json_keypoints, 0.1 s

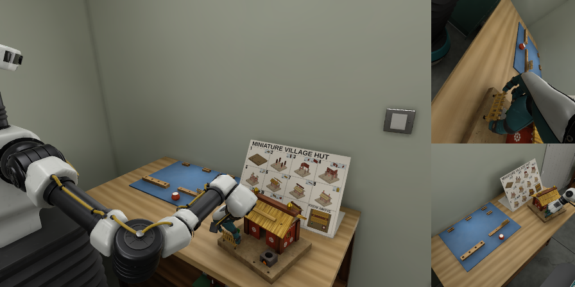R 428 -459 66, 26 -6 -96, 22 98 0, 47, tips 16 4 124, 15 86 125, 6 45 63, -10 43 56, -22 42 51. Base. Camera -195 -898 665, 75 57 -33, 59 -81 -5
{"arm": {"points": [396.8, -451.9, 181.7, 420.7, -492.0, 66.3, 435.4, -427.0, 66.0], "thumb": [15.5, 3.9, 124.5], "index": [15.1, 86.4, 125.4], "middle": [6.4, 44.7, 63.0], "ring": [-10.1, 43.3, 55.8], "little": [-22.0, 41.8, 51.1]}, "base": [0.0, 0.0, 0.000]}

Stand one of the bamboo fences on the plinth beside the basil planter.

{"arm": {"points": [396.7, -453.6, 180.0, 422.3, -486.3, 64.5, 433.7, -436.2, 64.3], "thumb": [15.6, 11.7, 124.7], "index": [16.0, 77.9, 125.4], "middle": [6.4, 44.2, 63.6], "ring": [-10.4, 42.7, 55.9], "little": [-21.4, 41.4, 51.1]}, "base": [0.0, 0.1, 0.000]}
